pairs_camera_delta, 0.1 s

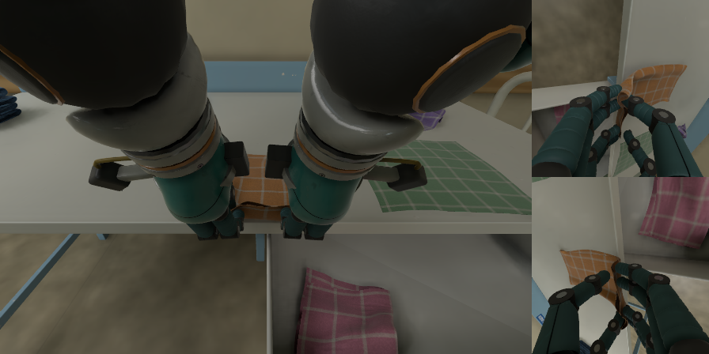R 38 43 302, -7 45 89, -5 89 -45, 7, tips 0 -23 145, 12 1 146, -12 1 146. L -47 41 298, 9 44 89, -5 -89 45, 0, tips 0 9 147, 12 -6 148, -12 -5 148. Base. Head 0 34. Camera 1059, 0 -83 -56

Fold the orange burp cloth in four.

R: position x=+0 y=-6 z=-19 rotation rx=-4.5 ry=+0.0 rz=+0.0 grip=-4 thumb thumb_x=+0 thumb_y=+4 thumb_z=+1 index index_x=+0 index_y=-1 index_z=+1 middle middle_x=+0 middle_y=-1 middle_z=+1 | L: position x=+0 y=-6 z=-19 rotation rx=-4.5 ry=+0.4 rz=+0.3 thumb thumb_x=+0 thumb_y=-13 thumb_z=-6 index index_x=+0 index_y=+12 index_z=-5 middle middle_x=+0 middle_y=+12 middle_z=-5 | base forward=+0 left=+0 turn_left=+0.0 | head pan=+0.0 tilt=-0.1
